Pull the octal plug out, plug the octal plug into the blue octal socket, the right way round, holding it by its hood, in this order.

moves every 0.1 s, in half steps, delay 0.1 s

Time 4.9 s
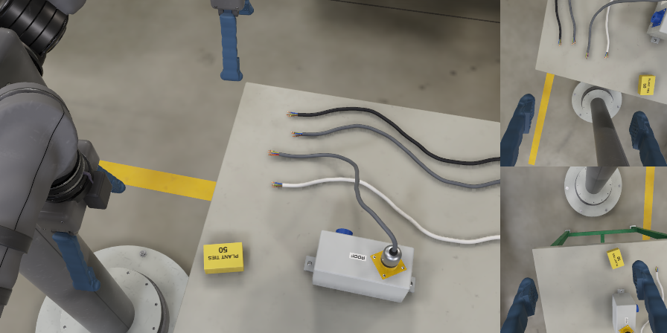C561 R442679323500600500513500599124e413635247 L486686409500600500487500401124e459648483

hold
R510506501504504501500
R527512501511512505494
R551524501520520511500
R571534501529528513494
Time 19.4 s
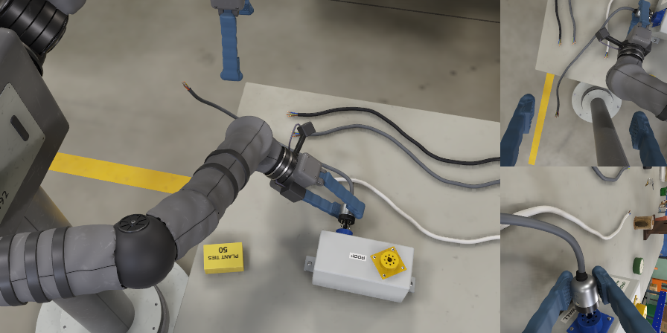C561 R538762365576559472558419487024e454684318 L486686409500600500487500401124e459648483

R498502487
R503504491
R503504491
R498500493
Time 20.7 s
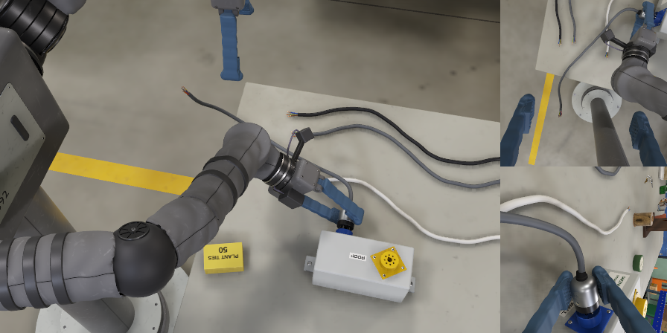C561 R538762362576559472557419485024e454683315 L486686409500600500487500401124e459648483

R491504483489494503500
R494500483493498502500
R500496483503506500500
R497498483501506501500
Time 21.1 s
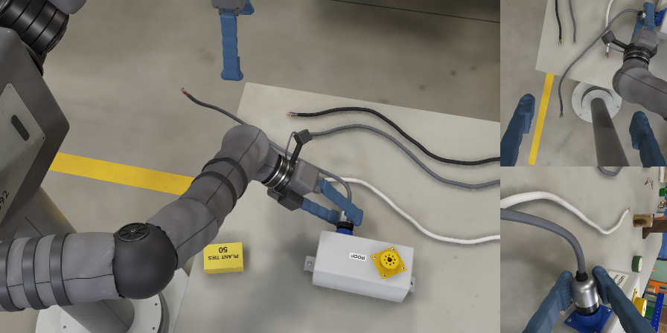C561 R537762362576558473557419487024e454683315 L486686409500600500487500401124e459648483

R494504483493500502500
R497500483496502502500
R498496482504508498500
R497500483501506501500
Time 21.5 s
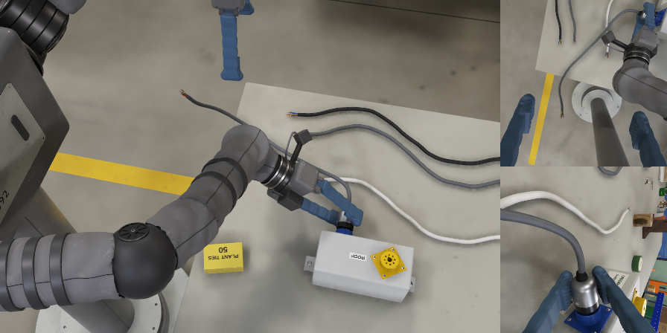C561 R537762362576559473557419487024e454683315 L486686409500600500487500401124e459648483

R492504482493498502500
R495502482496502502500
R499496480504508498500
R497500480501506501500
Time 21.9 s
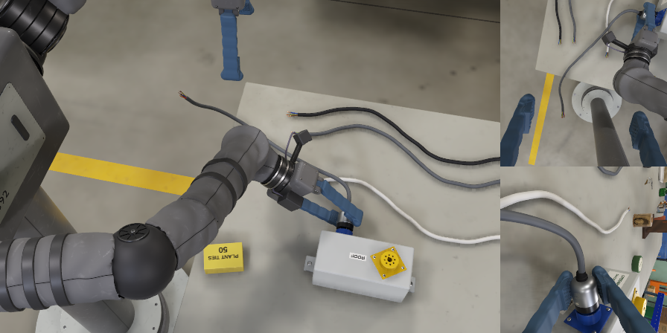C561 R537762362576558473557419487024e454683314 L486686409500600500487500401124e459648483

R492504482493498502500
R494502480496502502500
R498496479504508498500
R495500479501506501500
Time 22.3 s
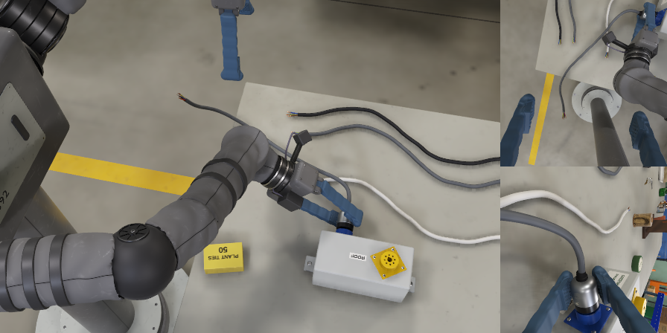C561 R537762361576558473557419487024e454682314 L487686409500600500487500401124e459648483

R492504479492500503500
R495502479496502502500
R497496477504508498500
R495500479501506501500
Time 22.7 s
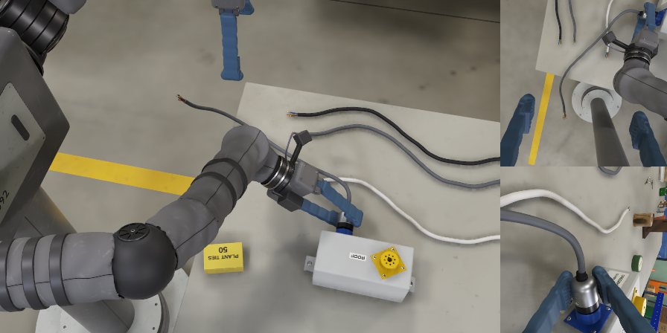C561 R537762361576558473557419487024e454682314 L487686409500600500487500401124e459648483

R492504479493500502500
R494502478496502502500
R498496476506508500500
R495498476503506500500
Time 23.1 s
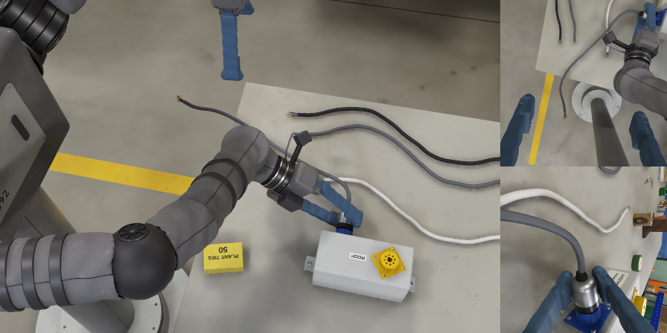C561 R537762361576559473557419487024e454682314 L487686409500600500487500401124e459648483

R492504479496500502500
R494502478493500502500
R495500476500506500500
R495498476503506500500
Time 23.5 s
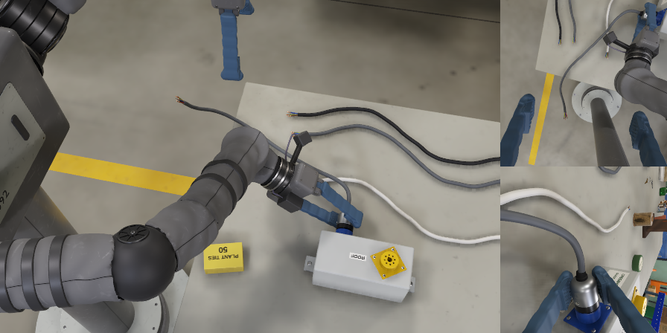C561 R537762361576558473558419488024e454682314 L487686409500600500487500401124e459648483

R494500478500506500500
R495500485
R497500492
R498500496
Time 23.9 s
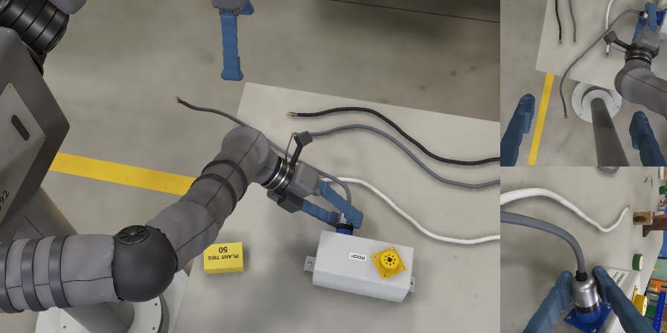C561 R537762361576559473557419487024e454682314 L486686409500600500487500401124e459648483

R499500499
R500500500
hold
L500500500
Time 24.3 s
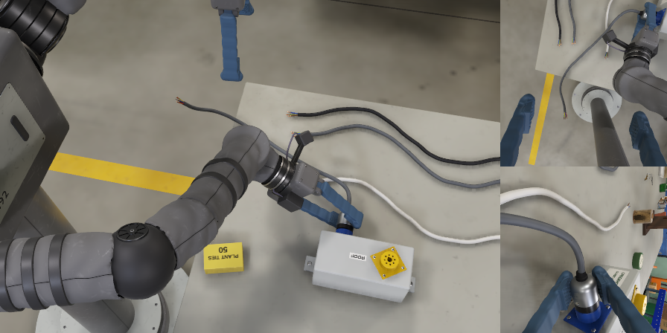C561 R537762361576559471557419486024e454682315 L486686409500600500487500401124e459648483

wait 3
R500498489504504498500
R498498479507506498500
R495502476500500500500
R491508478490494502500
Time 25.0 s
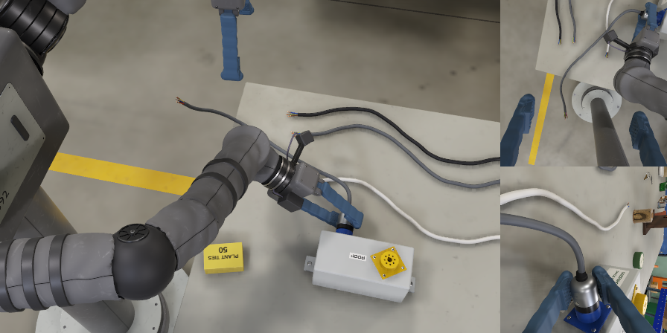C561 R537762361576559472557419485024e454682314 L487686409500600500487500401124e459648483

R494504478496500502500 L499498499
R498498476506508500500
R497502477501506501500
R492506479492498503500 L499500499
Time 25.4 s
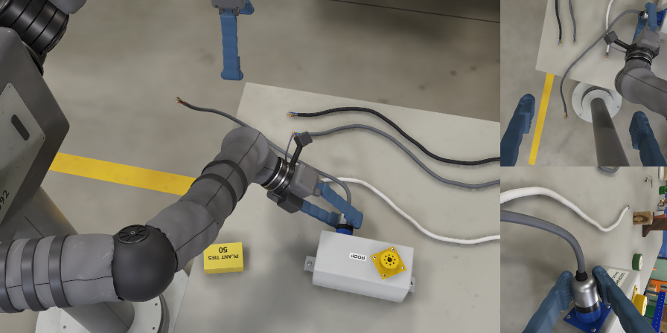C561 R537762360576559473557419485024e454682313 L487686409500600500487500401124e459648483

R494504478493500502500
R497500477503506500500
R497500477503508500500
R494504478499504501500
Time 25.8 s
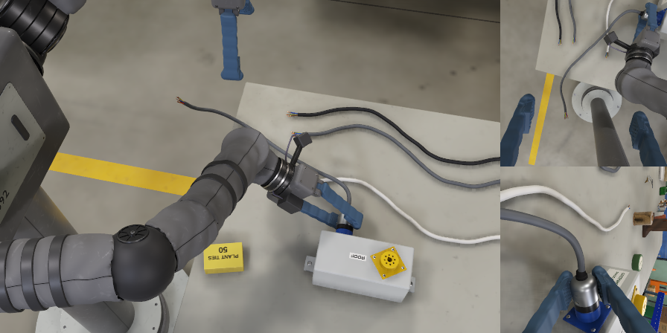C561 R537762360576559473557419487024e454682313 L487686409500600500487500401124e459648483

hold
R495502479499502501500
R497502486500504500500
R498502493
R500502500
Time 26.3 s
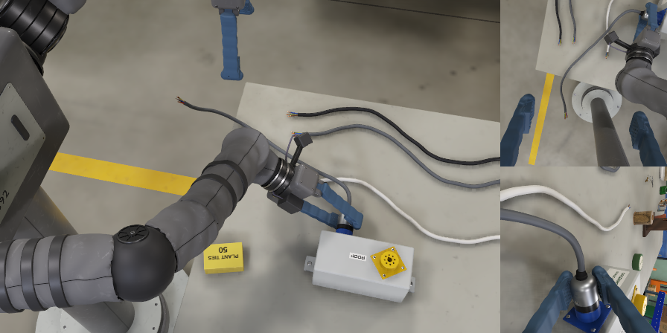C561 R537762360576559472558419487024e454682314 L486686409500600500487500401124e459648483

R500502503
R500502503 L500500497
hold
hold
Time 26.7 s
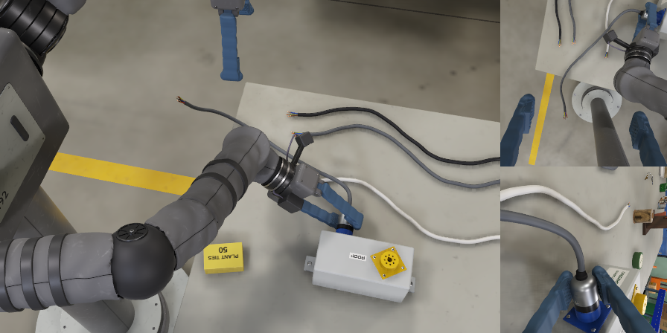C561 R537762360576558471557419487024e454682315 L486686409500600500487500401124e459648483

hold
hold
hold
hold
hold
